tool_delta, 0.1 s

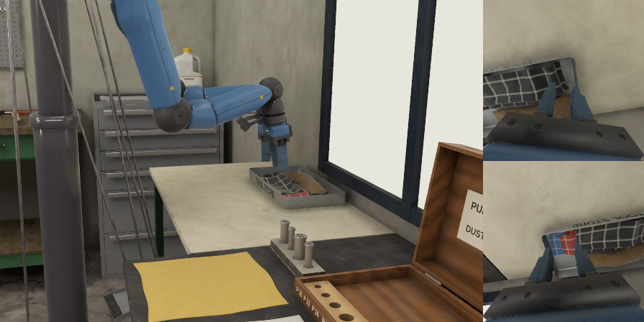R 120 362 1533, 16 99 5, -28 0 96, 41. L 91 404 1812, 3 100 3, 9 -3 100, 30. Base. Camera 1289, 0 23 97, 100 -1 0

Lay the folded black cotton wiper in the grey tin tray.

R500500500 L503504494499497515500
